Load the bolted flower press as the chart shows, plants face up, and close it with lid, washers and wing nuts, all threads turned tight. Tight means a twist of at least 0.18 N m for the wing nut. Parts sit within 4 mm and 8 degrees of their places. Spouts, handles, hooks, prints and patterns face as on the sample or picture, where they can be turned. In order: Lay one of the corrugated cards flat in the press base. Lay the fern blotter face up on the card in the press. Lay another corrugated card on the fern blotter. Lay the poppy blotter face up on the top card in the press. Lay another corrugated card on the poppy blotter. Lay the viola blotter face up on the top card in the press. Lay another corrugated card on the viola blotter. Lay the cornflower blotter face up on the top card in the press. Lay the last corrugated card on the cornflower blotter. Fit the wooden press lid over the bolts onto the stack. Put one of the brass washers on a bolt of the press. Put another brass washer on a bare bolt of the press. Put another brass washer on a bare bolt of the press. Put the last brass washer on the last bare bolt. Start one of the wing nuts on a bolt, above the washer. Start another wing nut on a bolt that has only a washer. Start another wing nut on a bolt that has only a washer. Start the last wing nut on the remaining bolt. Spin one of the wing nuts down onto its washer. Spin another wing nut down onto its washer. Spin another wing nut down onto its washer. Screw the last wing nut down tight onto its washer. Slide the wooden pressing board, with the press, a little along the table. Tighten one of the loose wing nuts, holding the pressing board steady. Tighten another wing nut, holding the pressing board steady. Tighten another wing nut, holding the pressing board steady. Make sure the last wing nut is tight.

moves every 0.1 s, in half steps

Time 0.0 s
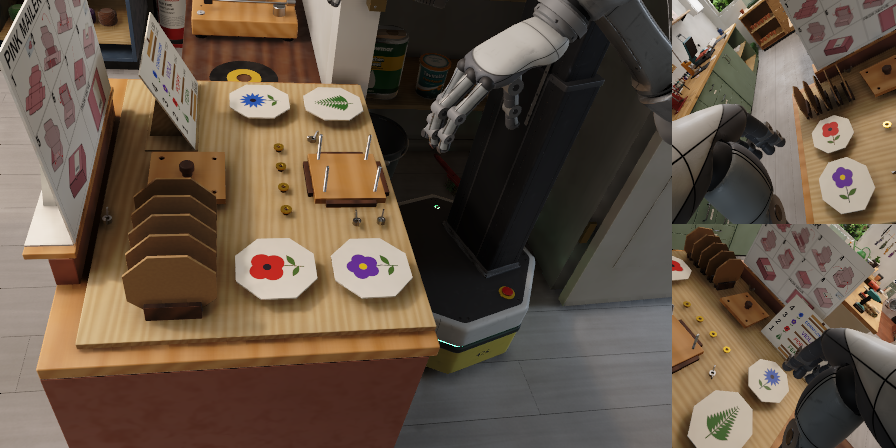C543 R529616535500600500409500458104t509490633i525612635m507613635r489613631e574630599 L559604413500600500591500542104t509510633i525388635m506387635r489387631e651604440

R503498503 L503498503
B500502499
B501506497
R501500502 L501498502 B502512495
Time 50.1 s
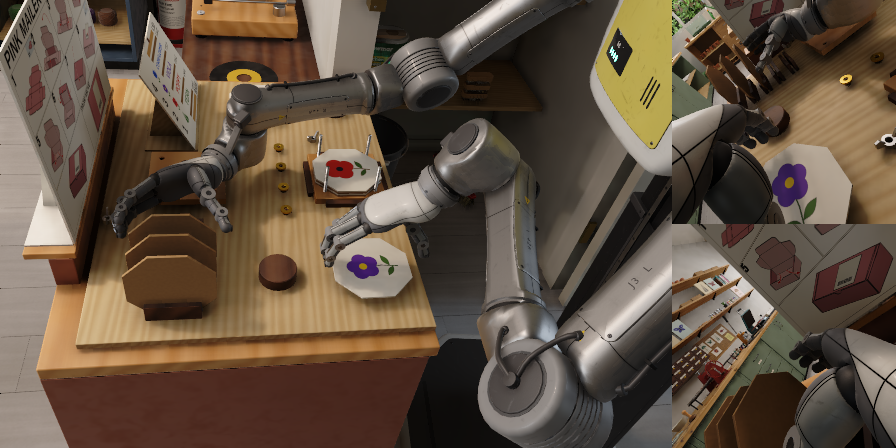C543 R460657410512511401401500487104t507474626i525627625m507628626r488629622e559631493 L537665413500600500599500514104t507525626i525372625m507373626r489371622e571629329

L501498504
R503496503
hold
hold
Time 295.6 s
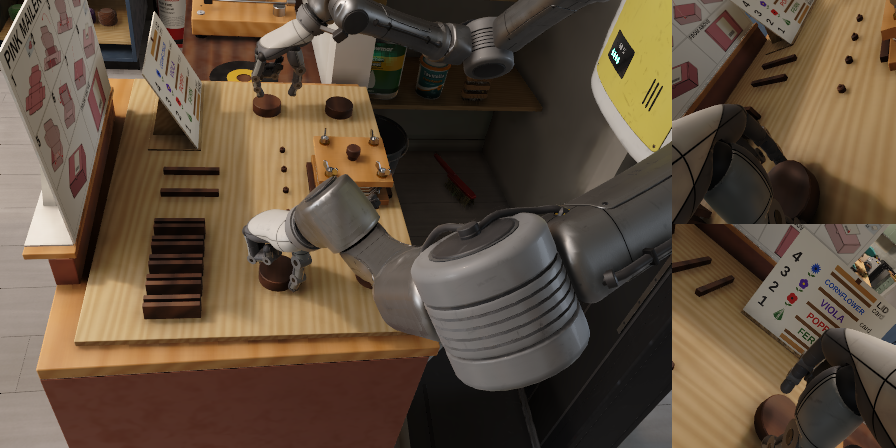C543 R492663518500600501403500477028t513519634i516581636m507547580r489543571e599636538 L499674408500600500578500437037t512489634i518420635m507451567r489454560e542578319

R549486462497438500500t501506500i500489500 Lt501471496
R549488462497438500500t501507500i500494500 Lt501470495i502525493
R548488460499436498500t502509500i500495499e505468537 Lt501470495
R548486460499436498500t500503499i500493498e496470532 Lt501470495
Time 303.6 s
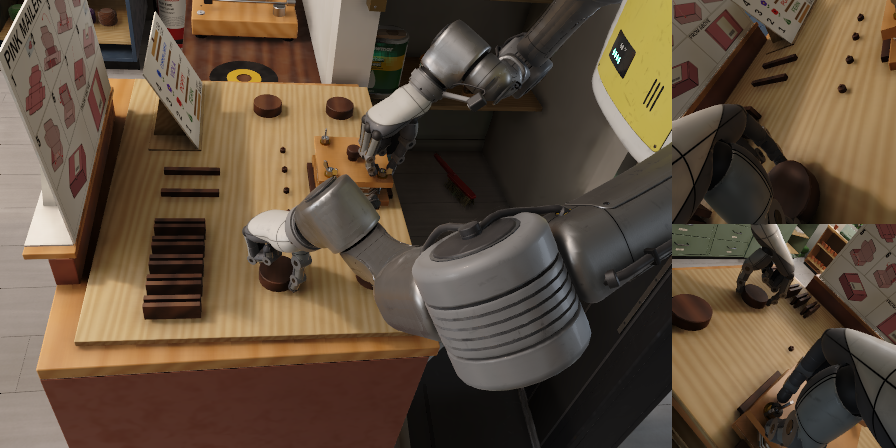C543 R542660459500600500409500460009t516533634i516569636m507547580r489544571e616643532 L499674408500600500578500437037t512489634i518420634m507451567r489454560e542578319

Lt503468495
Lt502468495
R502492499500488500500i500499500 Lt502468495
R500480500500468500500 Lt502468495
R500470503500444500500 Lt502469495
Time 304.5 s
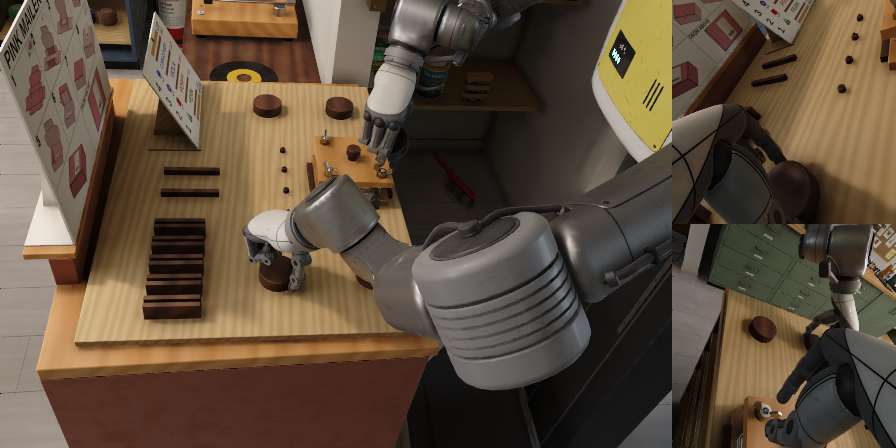C543 R542653461499600501470501405009t516532634i517568636m507547580r489544571e599623553 L499674408500600500578500437037t512489634i518420635m507451567r489454560e541578319

R498496541499404498500e426392559 Lt502468495i502525493
R498498554499404498500e430404538 Lt502468495i502526493
R496496561497404497500e434424518 Lt502468495
R496496561500404497500e436448501 Lt502468495
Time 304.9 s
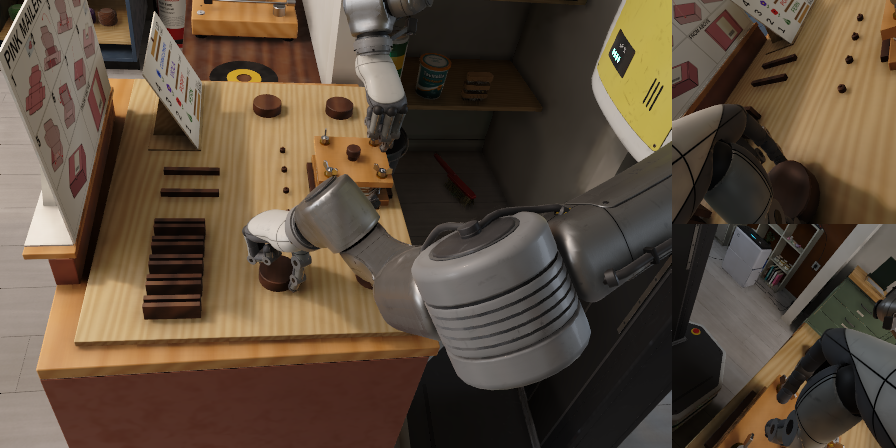C543 R540653473499600500540501408009t516532634i517568636m507547580r489544571e584603561 L499674408500600500578500437037t512489634i518420635m507451567r489454560e542578319

R498496557500404497500 Lt502468495i502525493
R499500545500402497500 Lt502468495i502526493
R498506533502402499500 Lt502468495
R498508517502424499500 Lt502469495
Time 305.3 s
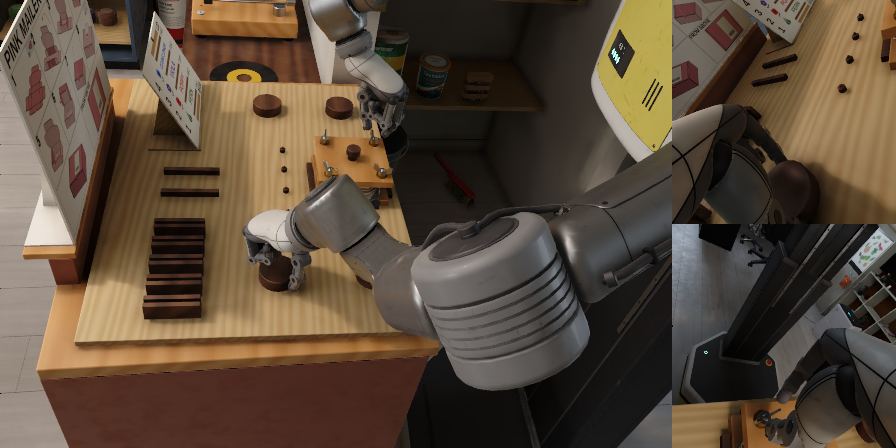C543 R540654481499600499587500450009t516532634i517568636m507547580r489544571e571598557 L499674408500600500578500437037t512489634i519420635m507451567r489454560e542578319

R499504506503464497500 Lt502469495
R503500500 Lt502469495
Lt502469495
Lt502469495
Lt502469495
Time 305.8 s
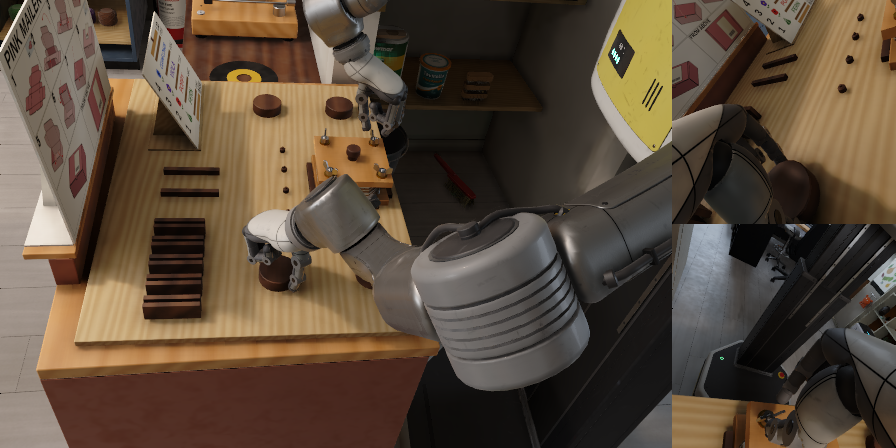C543 R540655482500600500593500464009t516532634i517568636m507547580r489544571e568598554 L499674408500600500578500437037t512489634i519420635m507451567r489454560e542578319

R502500499 Lt502469495
R502508499 Lt502469495i501525493
R502518499 Lt502469495
R502524499 Lt502469495
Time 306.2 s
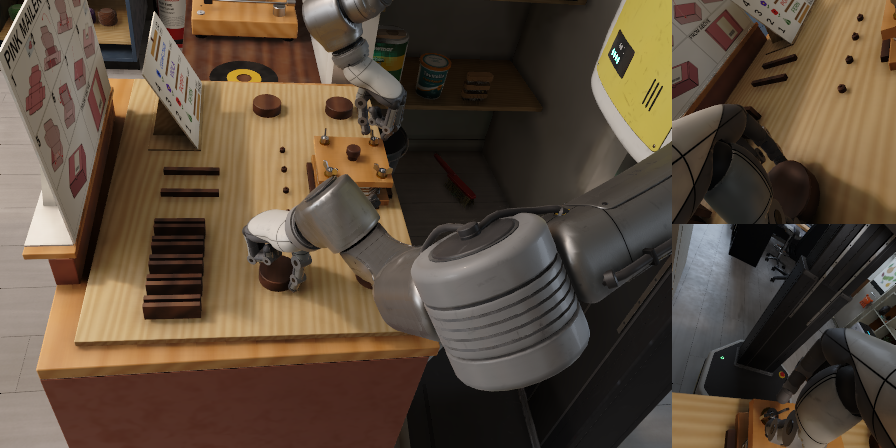C543 R540657482500600500593500464009t516532634i517568636m507547580r489544571e568599554 L499674408500600500578500437037t512489634i518420635m507451567r489454560e542578319

R502522499 Lt502469495
Lt502469495
R502502499 Lt502469495
Lt502469495
Lt502469495
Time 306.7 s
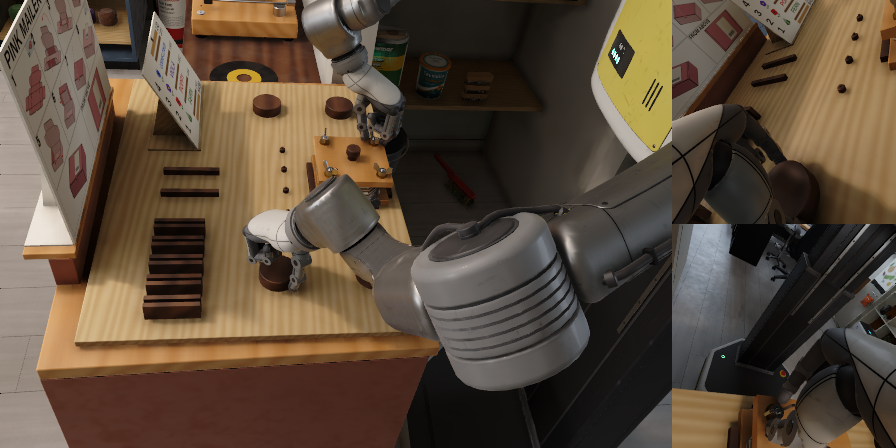C543 R540660482500600500593500464009t516532634i517568636m507547580r489544571e569601553 L499674408500600500578500437037t512489634i518420635m507451567r489454560e542578319

R502498499500504500500t500502500i500498500 Lt502469495
R502498499500530500500t500503499i500497499 Lt502469495
R502500499500562500500t501511497i502489497m500500498r500500498 Lt502469495
R501500502500588500500t500502500i500498500m500500499r500499500 Lt502469495
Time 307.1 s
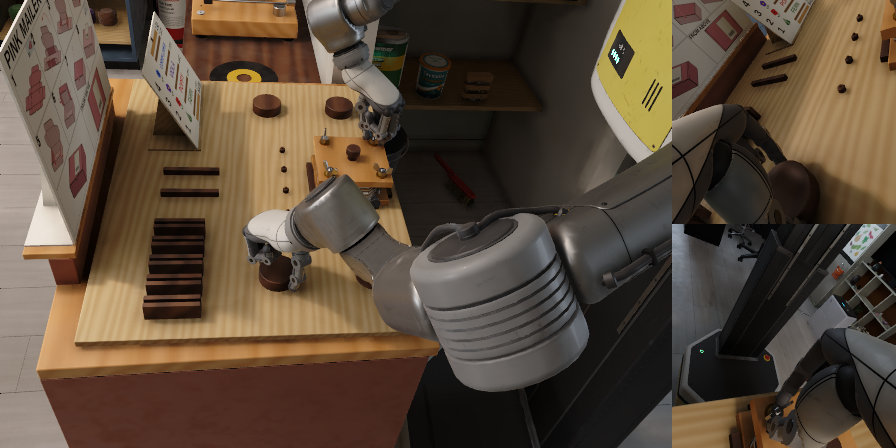C543 R539660482500600501578500437004t516536634i517563635m507547579r489544571e573601557 L499674408500600500578500437037t512489634i518420635m507451567r489454560e542578319

R501498502498602501500t500507499i500495499r500500499 Lt502469495
R503498500500608503500t501515495i502487495m500500497r500500497 Lt502469495i502526493
R502500499500610503500t502518493i503483493 Lt502469495
R502498499498610501500t501513495i502488495m500500497r500500497e604522522 Lt502469495
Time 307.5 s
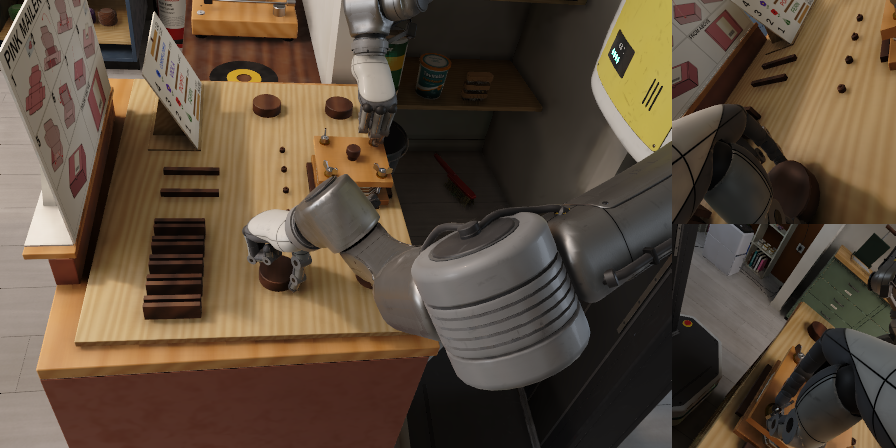C543 R539660482500600501508501400002t516537633i517563634m507547577r489544568e593601567 L499674408500600500578500437037t512489634i518420635m507451567r489454560e542578319

R502498499498608501500t501511497i502490497m500500497r500500497 Lt502469495
R502498499498594501500t501511497m500500497r500500497 Lt502469495i502525493
R502498496500582503500t501512496i502489496m500500497r500500497e583574468 Lt502469495
R502498496500578503500t501511496i501490496m500500497r500501497 Lt502469495
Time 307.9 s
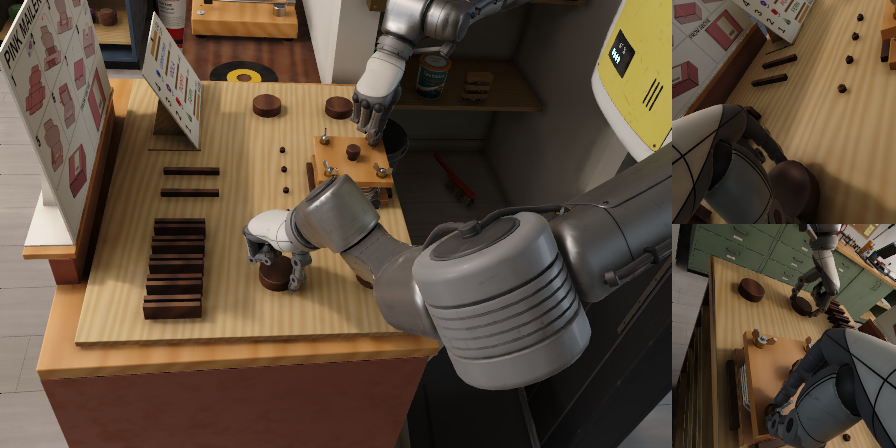C543 R539660482501600500444501417002t516537634i518563635m507547573r489544564e612612565 L499674408500600500578500437037t512489634i519420635m507451567r489454560e542578319

R502498496500576503500t501509497i501492497m500500497r500501497 Lt502469495i501527492
R500498497501574502500t501509498m500500497 Lt502469495
R502498499501574502500t501511497i501491497m500500497r500501498e545594408 Lt502469495i501525493
R502498499501576502500t501512496i501490496m500501497 Lt502468495
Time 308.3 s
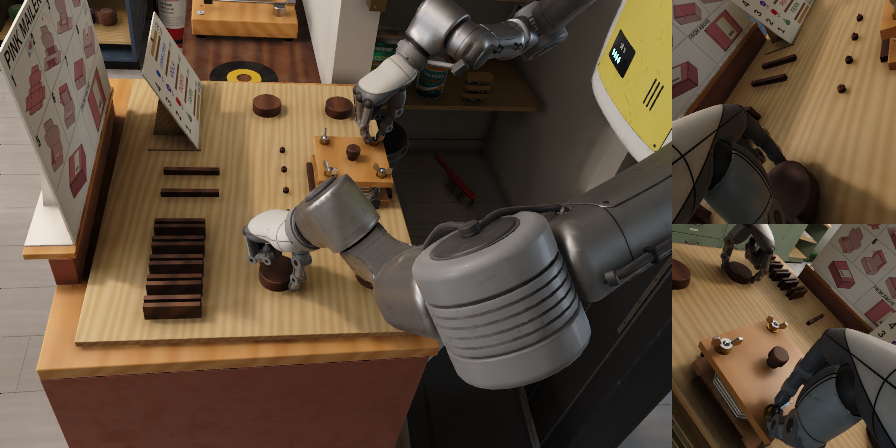C543 R539660483501600499409500459003t516537634i518563634m507548569r489545561e625630550 L499674408500600500578500437037t512489634i518420634m507451567r489454560e542578319

R502498499501576502500t501512496i501491497r500502499 Lt502468495i502526493
R500498497503576500500t501511497 Lt502468495i502525493
R502498499503576500500 Lt502468495
R502498499502576499500 Lt502469495
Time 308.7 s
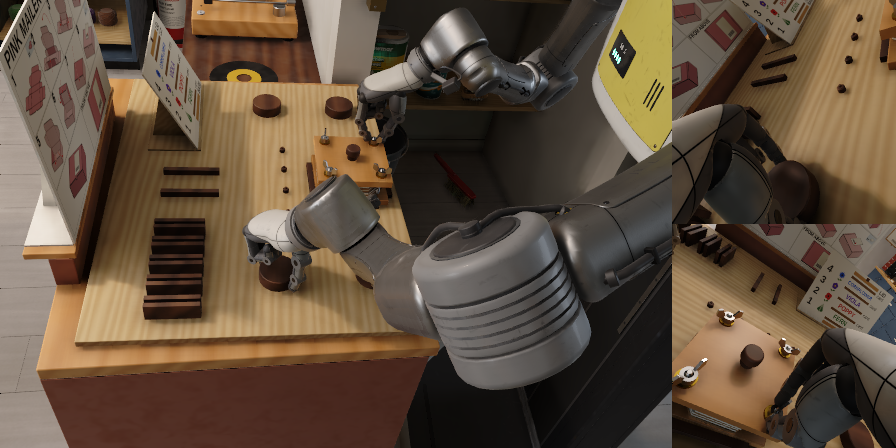C543 R539660483500600499401500514003t516536634i518562634m507548568r489547560e629646527 L499674408500600500578500437037t512489634i518420635m507451567r489454560e541578319

R502498499502572499500 Lt502469495
R502498499503554500500t501511497i500492498 Lt502469495
R502498499501534502500t501511497i500493498e483514457 Lt502469495
R502498499500518500500t501510497 Lt502469495
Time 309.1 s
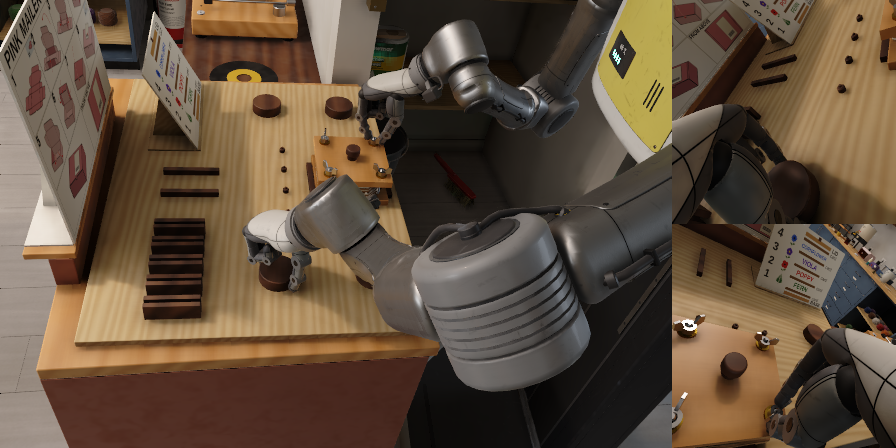C543 R539660483500600499412500547003t516536634i518562635m507548568r489547560e627652511 L499674408500600500578500437037t512489634i518420634m507451567r489454560e541578319

Rt501509498i500494499 Lt502469495
Rt501507498i500496499 Lt502469495
Rt501506498i500497499m500500502r500499501 Lt502469495
R502500499500504500500t501505499i499498499m500499503r500498503 Lt502469495
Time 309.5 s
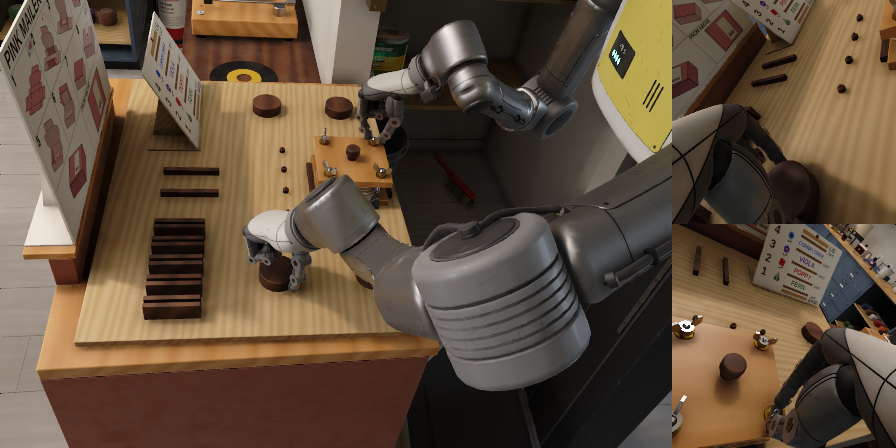C543 R539660483500600500412500548004t516535634i518562635m507548569r489546561e627652510 L499674408500600500578500437037t512489634i518420634m507451567r489454560e541578319

R502500499500514500500t501504499i499499500m500499505r500498504 Lt502469495
R502500499500524500500i500499500m500499505r500499504e494510453 Lt502469495
R502500499502518499500t500504500m500500504r500499504 Lt502469495
R502500499502508499500m500500503 Lt501469495
